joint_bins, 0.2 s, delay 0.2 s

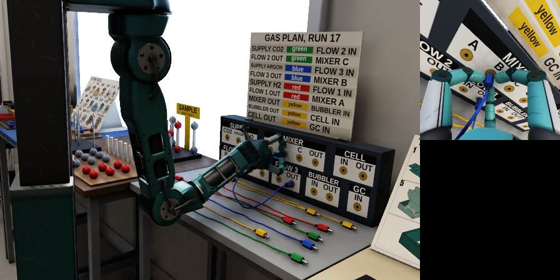R joints -15 3 114 54 -62 37, 556 227 136, 92 37 -13, 39 -89 22, 23, tips 0 -20 136, 16 9 136, -18 10 136. Torso joints 656. Base. Camera -50 -882 456, 31 93 -22, 95 -31 3

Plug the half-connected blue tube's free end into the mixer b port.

128 128 128 128 128 128 40 128 128 128 128 128 128 128 128 128 128 128 128 128
